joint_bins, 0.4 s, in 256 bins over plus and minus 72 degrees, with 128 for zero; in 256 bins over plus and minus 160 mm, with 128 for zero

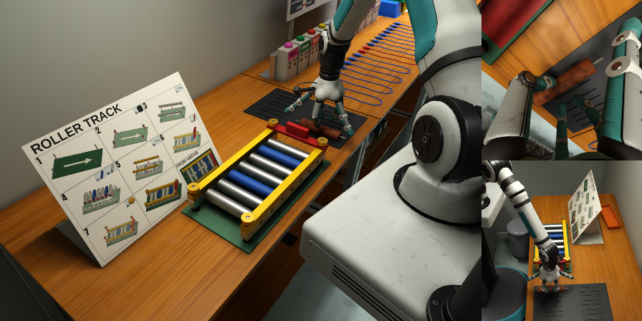R joints 35 46 95 0 39 44, 525 -321 51, 0 0 -100, 20 -98 0, 39, tips 0 -29 146, 110 -36 132, 15 22 146, -15 21 146, -111 -36 131. Torso joints 780. Base. Camera -41 501 662, 60 -50 -63, -65 -76 -1

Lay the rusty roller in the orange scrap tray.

128 129 127 128 127 127 66 128 128 128 129 128 127 128 127 128 128 128 128 128 128 129 128 128 128 128
